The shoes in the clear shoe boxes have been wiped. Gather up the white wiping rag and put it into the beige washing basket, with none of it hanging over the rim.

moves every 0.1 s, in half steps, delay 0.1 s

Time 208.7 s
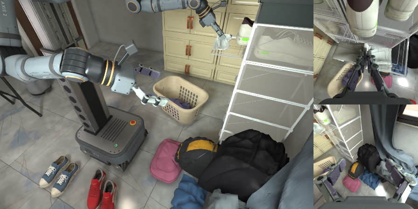C544 R496583352585550515514505401106e376567380 L579605483565575487481500402005e467568522

L472458613501484499500
L468472629503482500500
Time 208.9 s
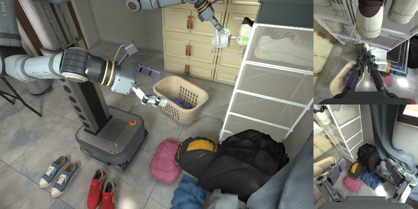C544 R496583352585550515514505401106e376567380 L578600489566575489483500401005e466568528

L464486633503480500500
L460502632504482498500
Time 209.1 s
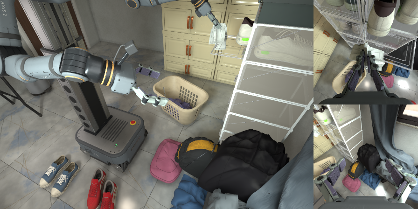C544 R496583352585550515514505401106e376567380 L575598499566574493488501401005e464566538

L458522627504482498500
L456544620504484498500
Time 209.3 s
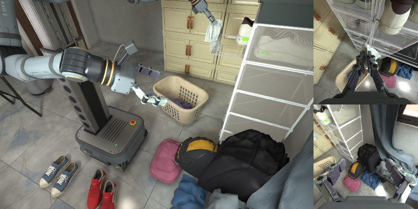C544 R496583352585550515514505401106e376567380 L573598510567574497493502400005e462563549

L457560613503486500500
L454572608503488500500
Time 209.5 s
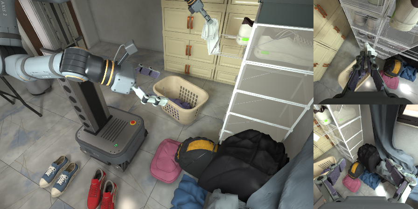C544 R496583352585550515514505401106e376567380 L569600520567574501498503400005e459558558

L453574606501490501500
L449572605501492501500
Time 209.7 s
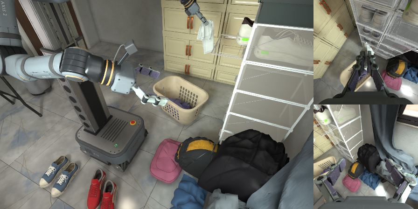C544 R496583352585550515514505401106e376567380 L566606529567574504501504400005e456554564

L444568604
L439564604500496503500
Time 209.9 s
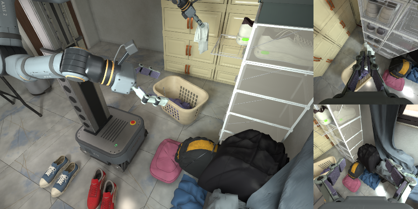C544 R496583352585550515514505401106e376567380 L563613538567574505504504400005e453550570

L434560603499498504500
L430556602497500506500
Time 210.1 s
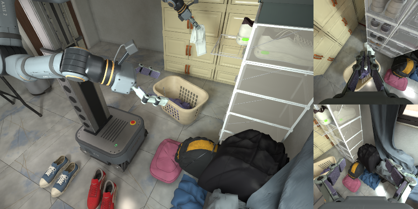C544 R496583352585550515514505401106e376567380 L558619547567574506505504400005e451545574

L428548595496502507500
L431540583496502507500
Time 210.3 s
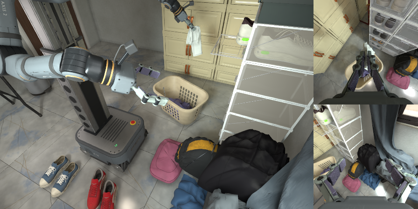C544 R496583352585550515514505401106e376567380 L553624555566575506505503400005e450540578

L439532569495502509500
L451524553496502507500
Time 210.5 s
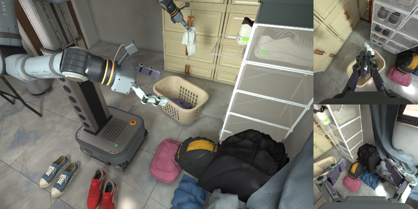C544 R496583352585550515514505401106e376567380 L547628563564576504504502400005e450534581

L463514537496502504500
L477506522497502503500
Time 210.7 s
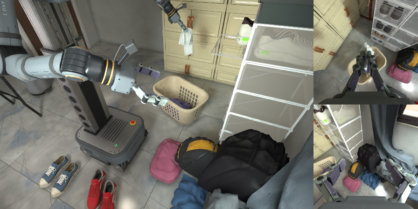C544 R496583352585550515514505401106e376567380 L543630568563578502503501400005e450530583

hold
hold
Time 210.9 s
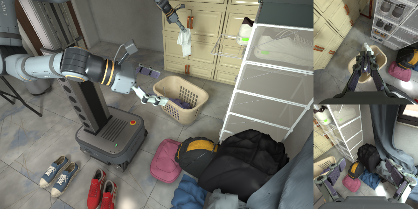C544 R496583352585550515514505401106e376567380 L541631570562579501502500400005e450529583

hold
hold
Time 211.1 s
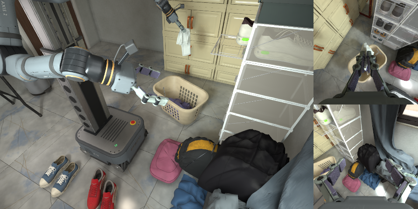C544 R496583352585550515514505401106e376567380 L541632571561579501502499400005e450528583

hold
hold
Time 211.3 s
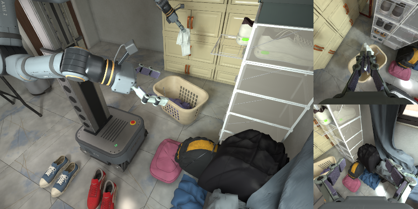C544 R496583352585550515514505401106e376568380 L541632571561579501502500400005e450528583

R497500500 L497498497
R497506500e503508500 L497504497e499510499
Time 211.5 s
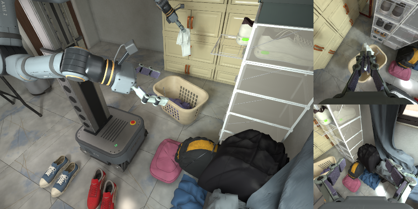C544 R496583352585550515514505401106e376568380 L541631571561579501502500400005e450528583

R497516500e503518500 L497514500e500520500
R497528500e503530500 L497526500e500530500
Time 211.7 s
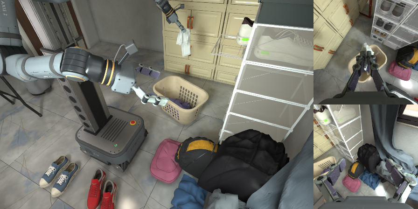C544 R496583352585550515514505401106e376568380 L541632571561579501502500400005e450528583

R499540499e503542500 L497538500e500544500
R499550499e501550501 L497550500e494558497
